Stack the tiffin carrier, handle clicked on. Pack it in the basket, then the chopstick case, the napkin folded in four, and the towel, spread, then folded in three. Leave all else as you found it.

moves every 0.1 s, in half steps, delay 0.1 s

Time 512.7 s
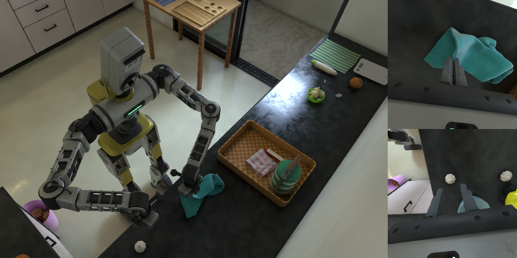C554 R458783343500600500585500448034e386732350 L501823390500600500566500575003e522753457

R539532524500472500500e537502499 L515482530500472500500
R563548538500458500500e558506500 L522474545500462502500
R577558548500450500500e576518502 L524472551501454502500
R580568552500446500500e585526506 L525474549502450500500
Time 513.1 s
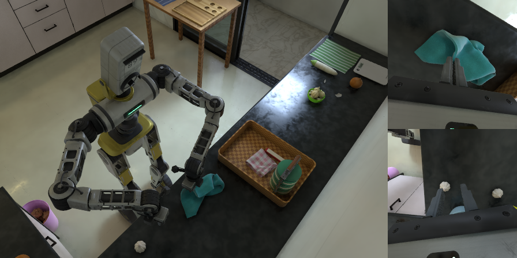C554 R468791349500600500595500470034e394732350 L504819397500600500548500588003e527750463

R579572554500446498500e583528512 L525480547502448500500
R577574556499452498500 L524484545500448500500
R573578557499456498500 L521488540500450500500
R569576556500460498500 L517492531502458500500
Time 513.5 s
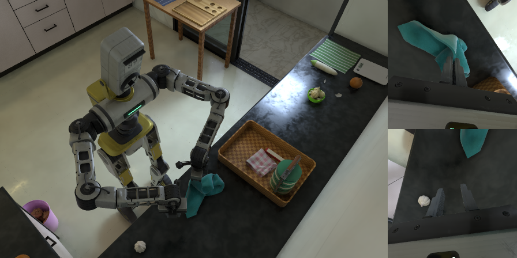C554 R485807361500600500600500508034e412739353 L509815407500600500511500599003e533748473

R561572552500464500500 L513498522502470500500
R548556541500472500500
R532540528499482498500 L501500502500496500500
R517520514499492498500
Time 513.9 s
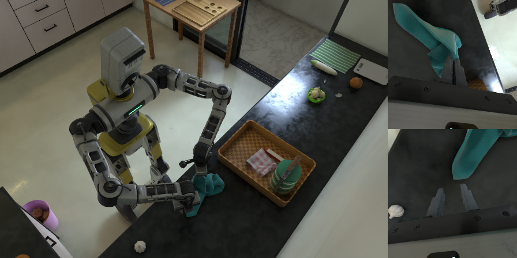C554 R498822372500600500595500533034e429749360 L512814411500600500493500600003e535747478

hold
hold
L500500500
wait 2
R502524500503508495500e496506499
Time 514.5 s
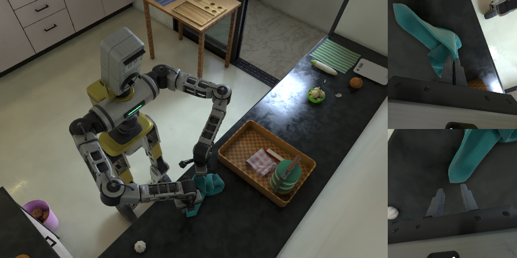C554 R498823372500600500594500534034e429749360 L512814411500600500494500600003e535747478

R501548502504518491500
R501554502502518490500
R501546502502514492500
R502538500501508494500
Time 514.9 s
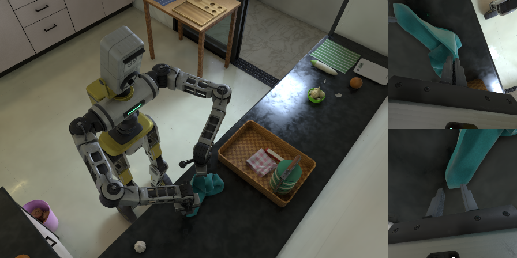C554 R499832373506600502597494523034e428753360 L512814411500600500494500600003e535747478

R500534500500504498500
R500532500
R502530500
R500518500
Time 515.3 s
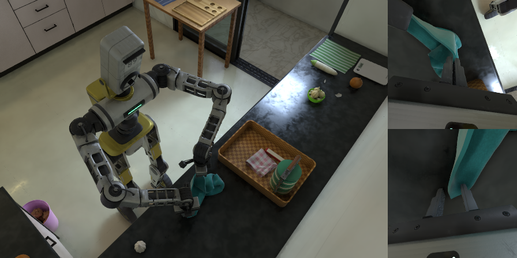C554 R499839373507600502598492520034e428758361 L512814411500600500494500600003e535747478

hold
hold
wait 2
R500504500500500500466
hold
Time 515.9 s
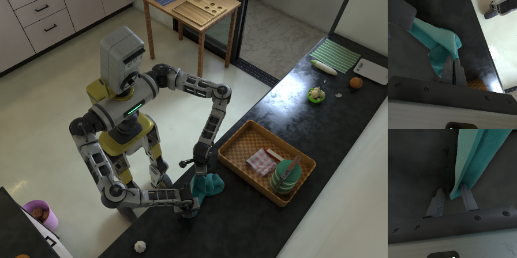C554 R499840373508600502598492520034e428759361 L512814411500600500494500600003e535747478

hold
hold
hold
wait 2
R496484499 L502484500500490500500
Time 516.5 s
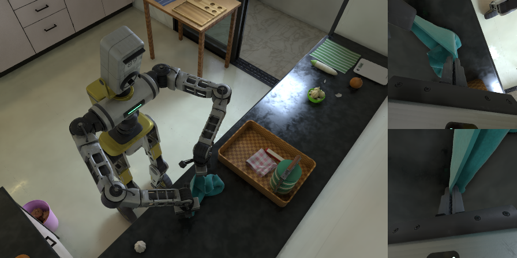C554 R499840373509600502598491520003e428759361 L512814411500600500494500600003e535747478

R494460499500502502500 L504466501500480500500
R494442501500510502500e493464488 L503458503500478500500
R491432502501518504500e493456488 L503458503500480500500
R487422501501526504500e489454487 L506452501500478500500e501470504
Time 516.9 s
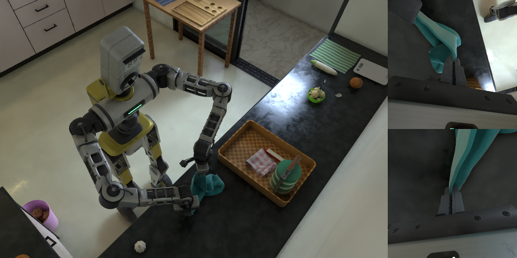C554 R499833373508600501598492517003e427755360 L512808411500600500483500598003e535744479

R485414502501530504500e484452488 L508444502500476500500
R483412502501532506500e486452490 L505440503500474500500
R483414504501532506500e489452495 L505442503500474500500
R483414502501530504500 L508440502502474500500
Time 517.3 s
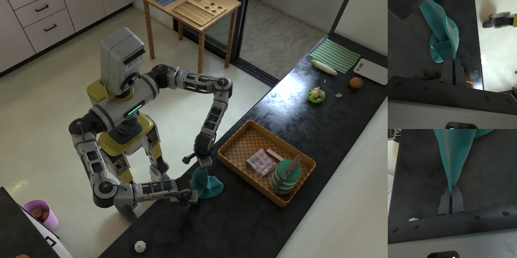C554 R495815373505600500600495496003e424744357 L513797412500600500466500594003e536737481

R483412502501530504500 L507438504502476500500
R485410502501530504500 L506434501500478500500
R487412503501528504500 L506438501500478500500
R489412502501526504500e493456504 L508438500500480500500
